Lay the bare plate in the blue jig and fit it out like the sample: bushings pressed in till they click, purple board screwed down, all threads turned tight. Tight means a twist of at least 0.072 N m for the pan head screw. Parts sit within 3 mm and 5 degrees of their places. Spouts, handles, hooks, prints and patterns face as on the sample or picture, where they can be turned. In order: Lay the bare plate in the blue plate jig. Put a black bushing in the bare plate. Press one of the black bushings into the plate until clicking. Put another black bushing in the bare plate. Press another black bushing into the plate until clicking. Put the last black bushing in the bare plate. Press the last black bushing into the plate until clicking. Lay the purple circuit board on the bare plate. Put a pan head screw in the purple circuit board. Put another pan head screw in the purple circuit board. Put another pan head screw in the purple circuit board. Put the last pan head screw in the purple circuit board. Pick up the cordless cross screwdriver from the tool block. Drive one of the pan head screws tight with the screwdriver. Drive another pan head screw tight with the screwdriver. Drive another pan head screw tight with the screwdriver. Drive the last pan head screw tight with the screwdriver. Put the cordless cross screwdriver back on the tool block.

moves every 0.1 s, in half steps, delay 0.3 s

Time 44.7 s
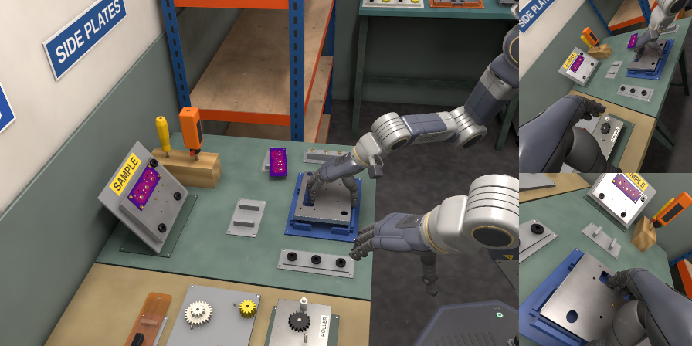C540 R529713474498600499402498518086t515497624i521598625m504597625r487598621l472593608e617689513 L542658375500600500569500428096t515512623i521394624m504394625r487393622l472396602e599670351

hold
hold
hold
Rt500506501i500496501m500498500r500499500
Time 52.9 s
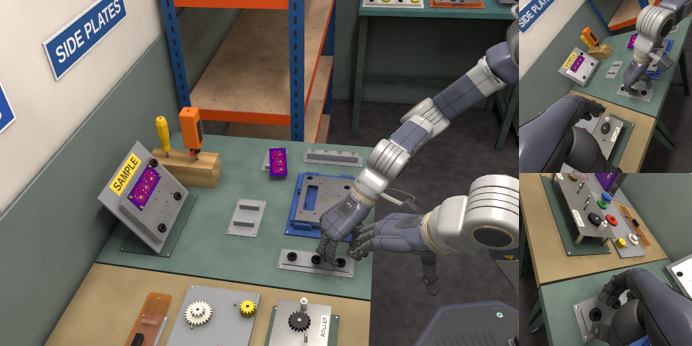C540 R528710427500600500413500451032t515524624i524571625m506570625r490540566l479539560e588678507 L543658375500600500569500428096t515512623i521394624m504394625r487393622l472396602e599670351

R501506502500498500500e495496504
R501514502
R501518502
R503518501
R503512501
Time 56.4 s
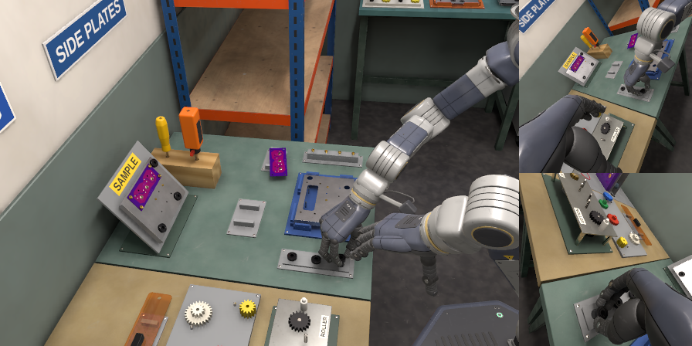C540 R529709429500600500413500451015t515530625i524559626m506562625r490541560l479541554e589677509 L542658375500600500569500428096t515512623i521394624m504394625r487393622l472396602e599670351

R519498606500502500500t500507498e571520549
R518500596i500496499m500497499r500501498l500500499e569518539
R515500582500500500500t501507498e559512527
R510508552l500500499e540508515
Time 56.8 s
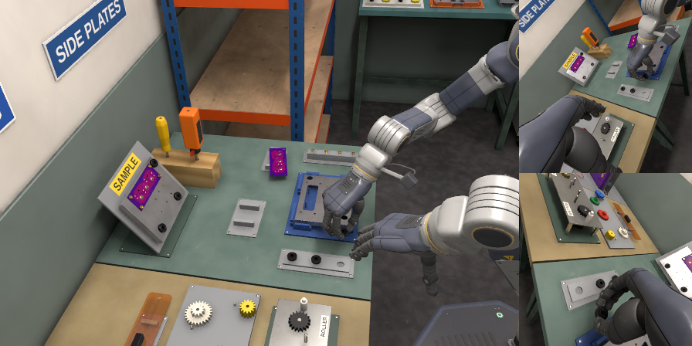C540 R532705447500600500413500451015t514531625i524559626m506562625r490541560l479541554e602681520 L543658375500600500569500428096t515512623i521394624m504394625r487393622l472396602e599670351

R506516521t501505499i499498499
R502512506
Rr500500501l500500501
hold
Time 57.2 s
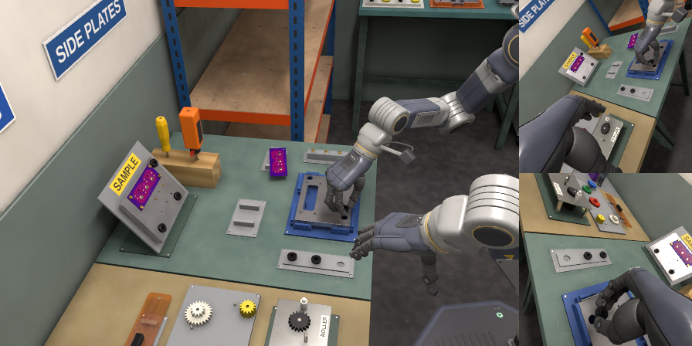C540 R534706461500600499413499451015t514531624i524559626m507562625r490542558l478541553e612684523 L543658375500600500569500428096t515512623i521394624m504394625r487393622l472396602e599670351

hold
R503504501
R503512501
R502514499
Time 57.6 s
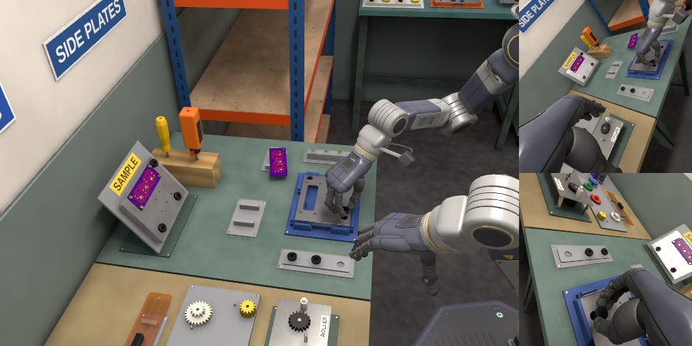C540 R534707462500600500413500451015t515531624i524559625m507562625r490542559l478541554e612684523 L543658375500600500569500428096t515512623i521394624m504394625r487393622l472396602e599670351

R504514499
R504512499
R503508501
R503506501
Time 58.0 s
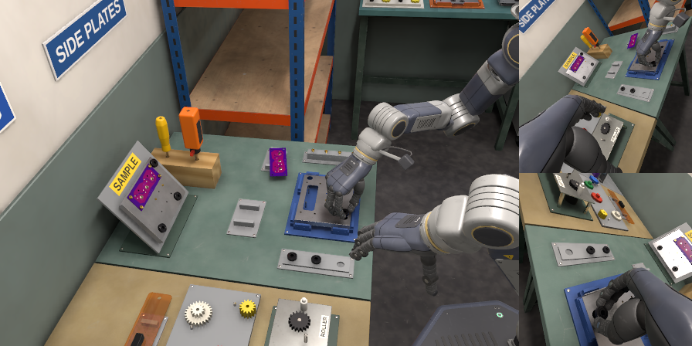C540 R534710462500600500413500451015t515531624i524559625m507562625r490542559l478541554e613684523 L543658375500600500569500428096t515512623i521394624m504394625r487393622l472396602e599670351

Rl501500500
Rt501505499i500496499m499496498
Rt502506499m499495498r499500499l501500499
Rt501504499i500497499m500496498r500500499l500500499
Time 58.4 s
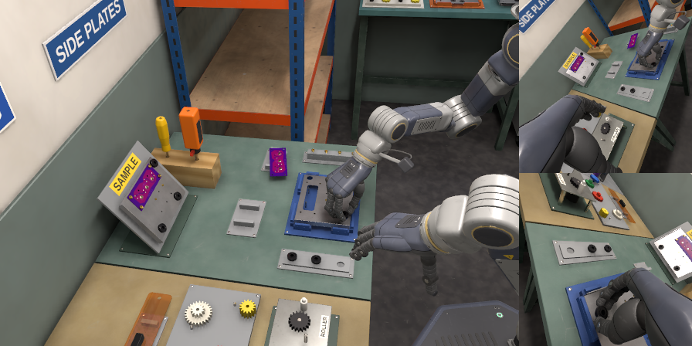C540 R534711462500600500413500451015t514531624i524559625m507563625r490542559l478541554e614685522 L543658375500600500569500428096t515512623i521394624m504394625r487393622l472396602e599670351

Rt501501500i499499500m500499500
Rt500499500i499501500m501501500r500500501l500500501
Rt500497500i499503500m500502500r500500501l500500501
Rt500496500i500504500m500503500
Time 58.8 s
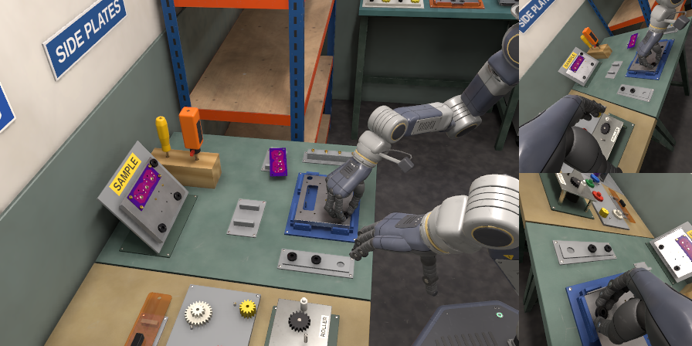C540 R534712462500600500413500451015t514532624i524559625m506563625r490542558l478541553e614685522 L543658375500600500569500428096t515512623i521394624m504394625r487393622l472396602e599670351

Rt500494500i500504500m500504500
Ri500503500
Rt501493501m500501500
R503498501t501492502
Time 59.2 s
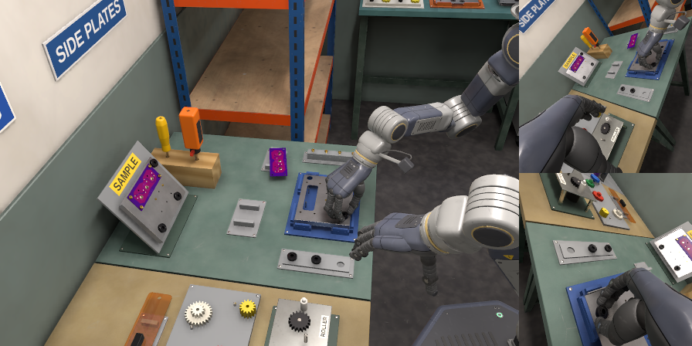C540 R535712462500600500413500451018t513531624i524563626m506566626r490542559l478541554e614685522 L542658375500600500569500428096t515512623i521394624m504394625r487393622l472396602e599670351

R503488501t501491502
R503480501500502500500
R500482500500508500500t502493501
R494490500501514502500t501502500i500502500r500500502l501499502
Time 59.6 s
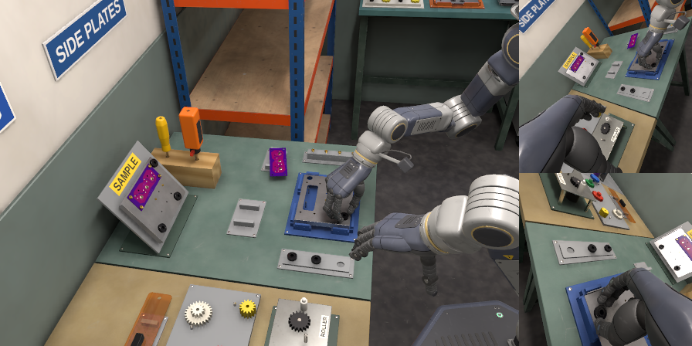C540 R534711462500600500413500451024t513527624i524565626m506568626r490542559l478541554e614685522 L542658375500600500569500428096t515512623i521394624m504394625r487393622l472396602e599670351

R494496500500518500500l501498503
R493498498500518500500t501504500
R492500501500518500500r500500502l500499503
R494500500500518500500
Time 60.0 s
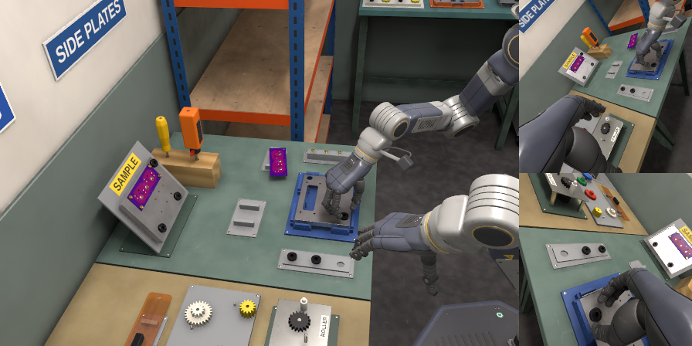C540 R534708462500600500408500460029t515524625i524566626m506568626r490542561l479540556e612685521 L543658375500600500569500428096t515512623i521394624m504394625r487393622l472396602e599670351

R494498500500518500500r500500502
R494498500501518502500r499500502l500500501
R494500500501518502500l500500501
R494500500500518500500
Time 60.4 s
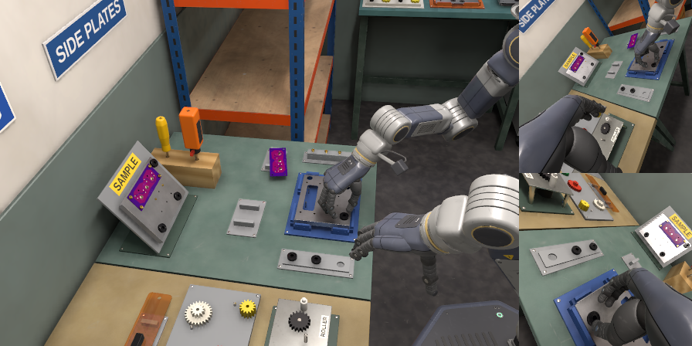C540 R531708461500600500404500473027t515526625i524567626m506568626r490542563l479539558e611685519 L543658375500600500569500428096t515512623i521394624m504394625r487393622l472396602e599670351

R494500500500516500500r500499501
R496504499500512500500
R500512500500508500500e496498499
R503518501r500499501
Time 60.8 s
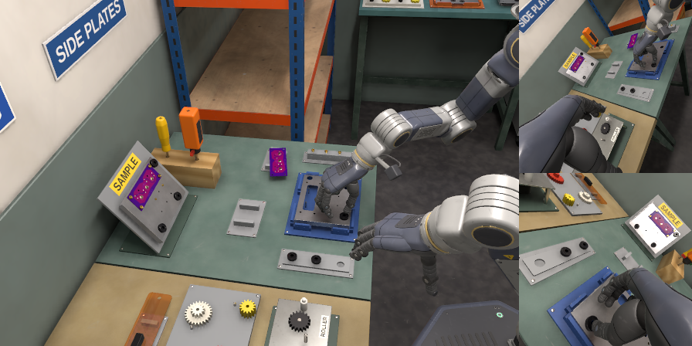C540 R530709461500600500401500486027t515526625i524567626m506568626r490541565l478539559e609686516 L543658375500600500569500428096t515512623i521394624m504394625r487393622l472396602e599670351

R501520502
R503530501
R501536502t499501500
R499542503t500501500
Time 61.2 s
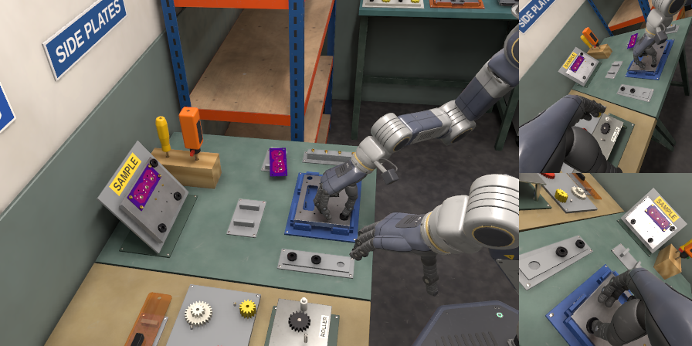C540 R529710461499600500401499490027t515525625i524567626m506568626r490540566l478539559e609686516 L543657375500600500569500428096t515512623i521394624m504394625r487393622l472396602e599670351

R499542503t500501500
hold
hold
hold
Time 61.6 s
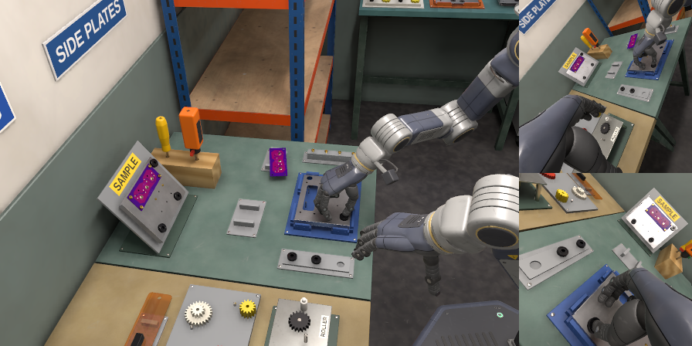C540 R530711461500600499401500489027t515526624i524567626m506568626r490540566l478539559e609685516 L543657374500600500569501428096t515512623i521394624m504394625r487393622l472396602e599670351

R501528502t500498501i500503500m500503500
R500516500
R495492493501498504500t500496502i500503500
R491472480501494504500
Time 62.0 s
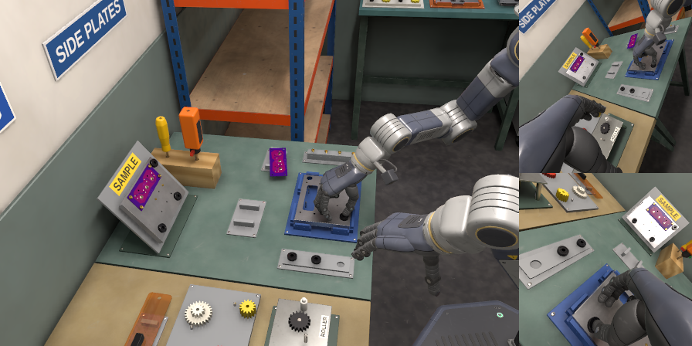C540 R530711461501600500401501489027t515526623i524567626m506568626r490540566l478539559e608685516 L543658375500600500569500428096t515512623i521394624m504394625r487393622l472396602e599670351

R479468448499484504500
R468480418501476502500t501500500e421462486
R461492404501472502500e412456475
R456498403498474501500t500501499e422458462
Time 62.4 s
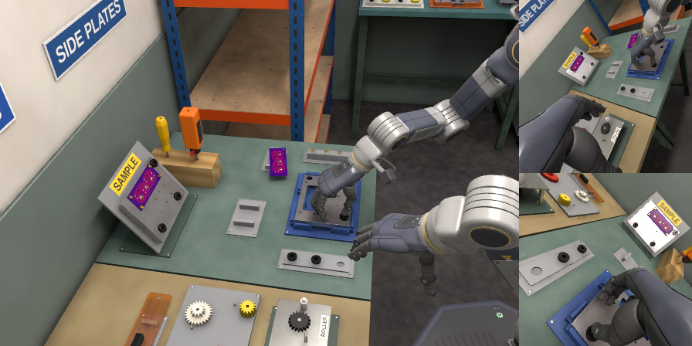C540 R526707455500600500401500483033t515522625i524570626m507571626r490540566l478539559e601683515 L542658375500600500569500428096t515512623i521394624m504394625r487393622l472396602e599670351

R463504416498478501500e441466460
R472510436499482503500
R485516465499488503500
R498518488
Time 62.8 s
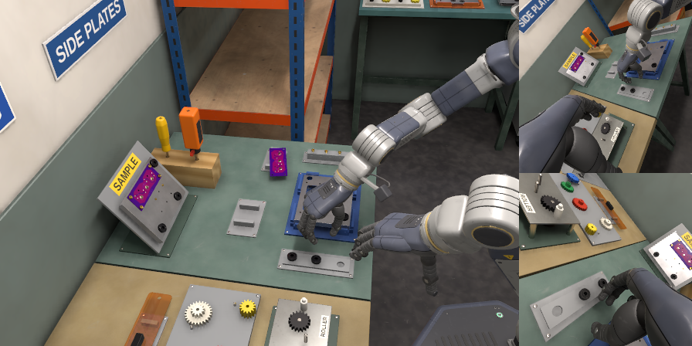C540 R517707435501600501406501465032t515523625i524570626m507571626r490540566l478539559e584674508 L542658375500600500569500428096t515512623i521394624m504394625r487393622l472396602e599670351

R502512499
hold
R501500502
hold
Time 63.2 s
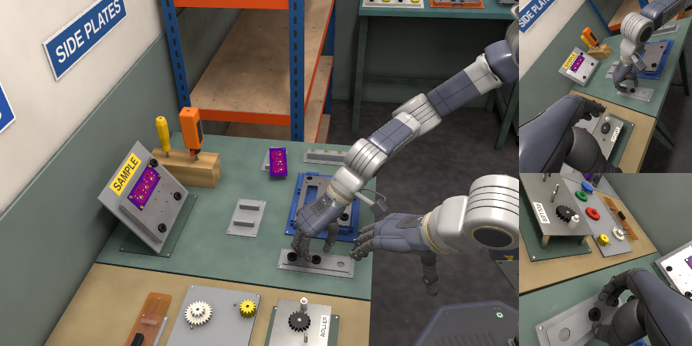C540 R515710430500600500408500460032t515523624i524570626m507571626r490540566l478539559e582673505 L543658375500600500569500428096t515512623i521394624m504394625r487393622l472396602e599670351

R503502501
R503508501
R501516502499500498500
R500520500
R502518499
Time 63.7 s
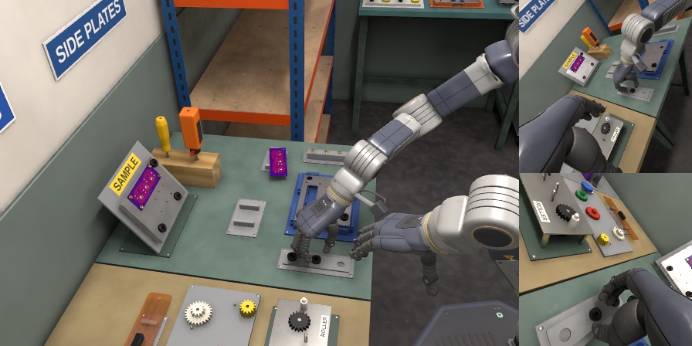C540 R515711430499600500408500460032t515523624i524570626m507571626r490540566l478539559e583673505 L543658375500600500569500428096t515512623i521394624m504394625r487393622l472396602e599670351

R503512501
hold
hold
Rt500504500i500495500m500495500
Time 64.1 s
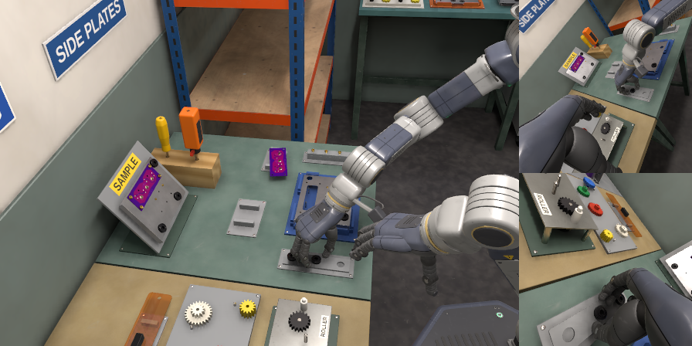C540 R515715430501600500408501460032t515523624i524570626m507571626r490540566l478539559e583674505 L542658375500600500569500428096t515512623i521394624m504394625r487393622l472396602e599670351

Rt500505500i500494500
Ri500494500m500494500
Rt500504500i500492499m500494500
Rt500504500i500492499m500494500
Rt500504500i499492499m500494500
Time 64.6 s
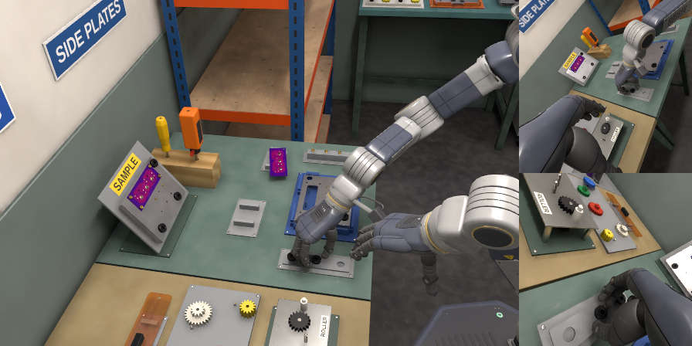C540 R515715430500600500408500460025t515527624i524568626m506566626r490540566l478539559e584674505 L543658375500600500569500428096t515512623i521394624m504394625r487393622l472396602e599670351

Rt500499500i499493499m500499499
Ri500495500m500500499
Rt500505499i500499500m500497499
Rt501509498i499499499m500495499r500501498l501501498
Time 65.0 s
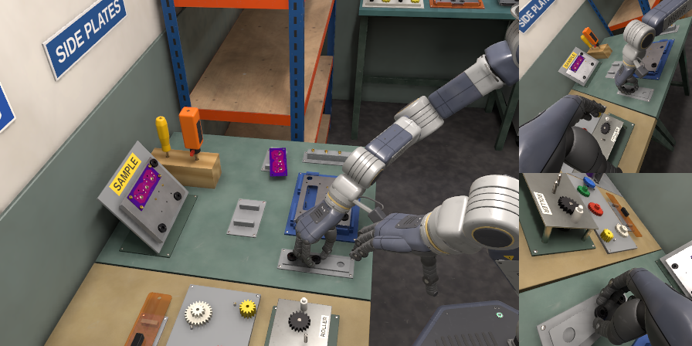C540 R515715430500600500408500460017t515529625i524560625m507561626r490540566l478539559e584674505 L543658375500600500569500428096t515512623i521394624m504394625r487393622l472396602e599670351

Rt501510498i499499499r500500497
Rt500507499l501501497
Rt500506499r500500497
Rr500500497l500500498
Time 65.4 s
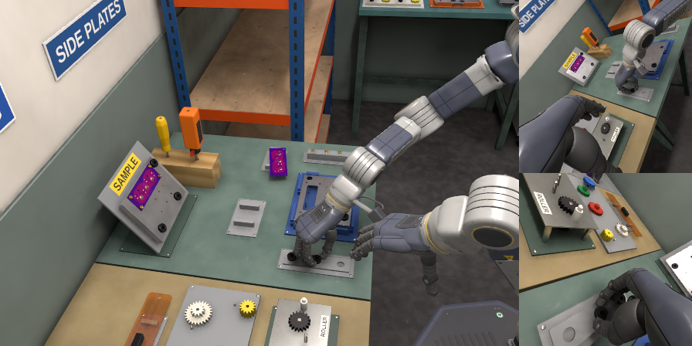C540 R515715430500600500408500460016t515530624i524559625m507561626r490541565l479539558e584674505 L543658375500600500569500428096t515512623i521394624m504394625r487393622l472396602e599670351

Rl500500498
Rr500501498l500501498
R503498501
R503490501t500507498r500501499
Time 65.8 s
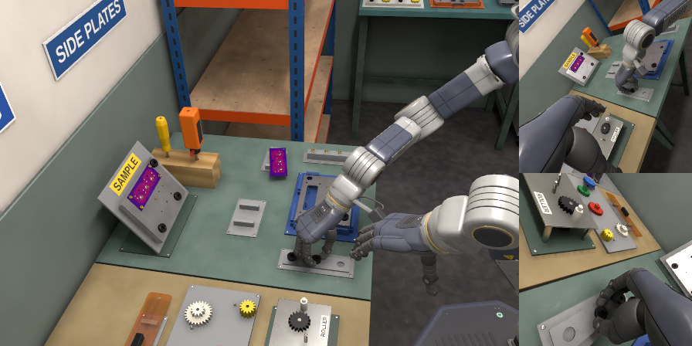C540 R515715430500600500408500460016t515530625i524559625m507561626r490540561l479540555e584674505 L543658375500600500569500428096t515512623i521394624m504394625r487393622l472396602e599670351

R501478502m499495498r500501499
R503462508l500500499
R509454520i499497499r500501499
R521464546e514502533
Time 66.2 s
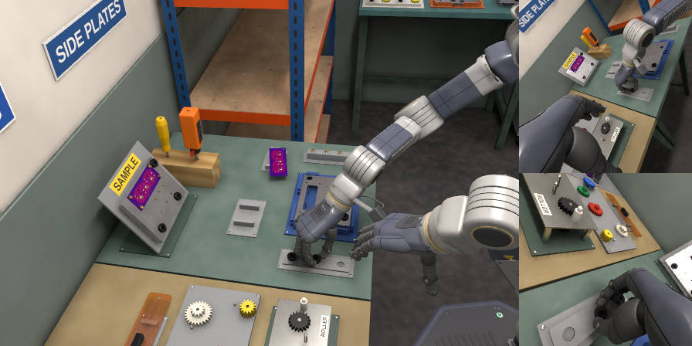C540 R515713430500600500408500460015t515530625i524560625m507561626r490541560l478541554e583674505 L542658375500600500569500428096t515512623i521394624m504394625r487393622l472396602e599670351

R530478570r500500499e535514549
R538490586t500508498i500497499e555524552
R540496592m500495498r500500499e569528549
R541500594l500500499e575526543
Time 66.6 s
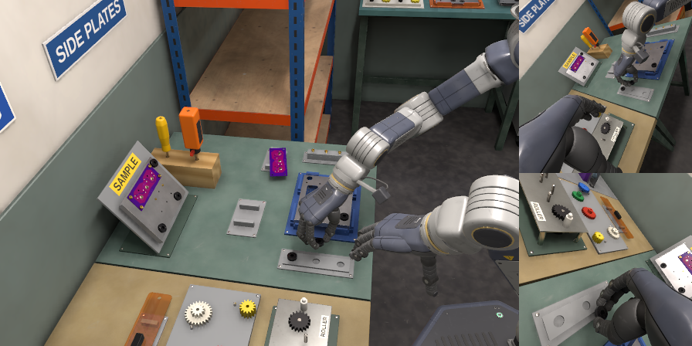C540 R519705439500600500408500460015t515530624i523559625m506561626r490542559l478541553e587675512 L542658374500600500569500428096t515512623i521394624m504394625r487393622l472396602e599670351

R539500594e577524536
R539500594e579522529
R541500594e580520522
R541500596e579518514
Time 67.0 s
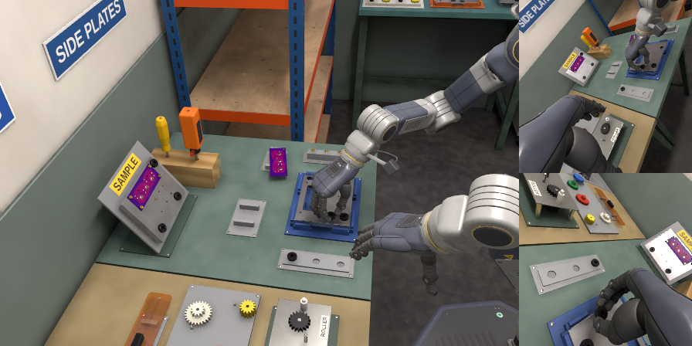C540 R527705460500600500408500460015t515530624i524559625m506561626r490542558l478541552e604681522 L543658375500600500569500428096t515512623i521394624m504394625r487393622l472396602e599670351

R540500592e573514507
R534500581e561508503
R528504564e547506500
R516510539e528504496
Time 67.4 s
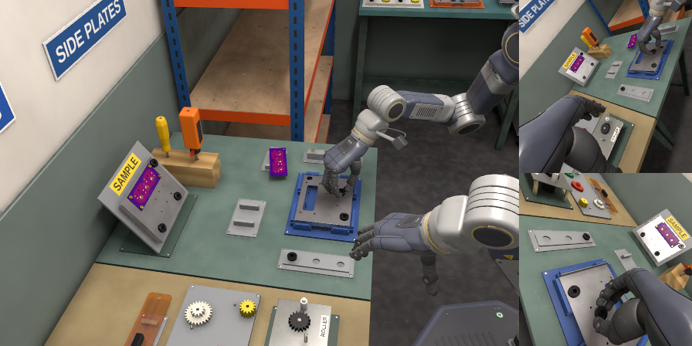C540 R536705480500600500408500460015t515530624i524559625m506561626r490542558l478541552e622686524 L543658375500600500569500428096t515512623i521394624m504394625r487393622l472396602e599670351

R507514514e513504495
R503510501e504502499
hold
hold
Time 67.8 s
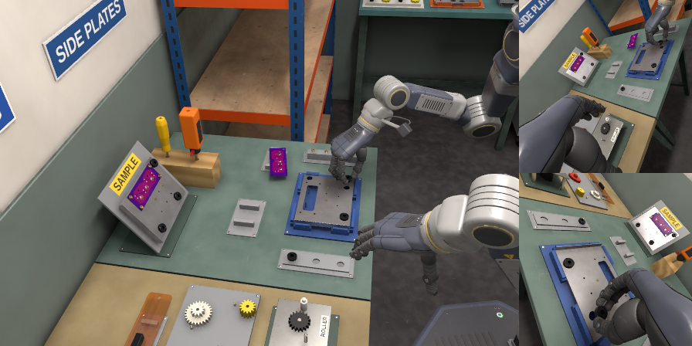C540 R539706490500600500408500460015t515530624i524559625m506561626r490542558l478541552e629687523 L543657375500600500569500428096t515512623i521394624m504394625r487393622l472396602e599670351

hold
R501506502
R498512501
R500516500t499507498m500494497
R502514499
